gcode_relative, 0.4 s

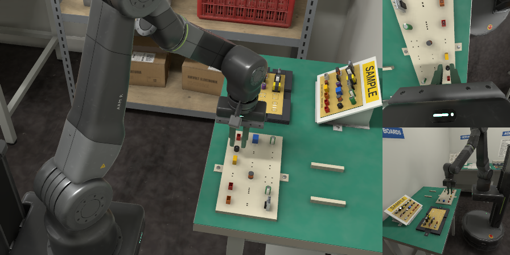R 375 281 58, 0 1 -100, -100 4 0, 17. Base. Camera 374 -618 960, -9 72 -69, 99 14 1

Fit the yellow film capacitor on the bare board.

G91 G1 X-2.7 Y-13.6 Z-8.8
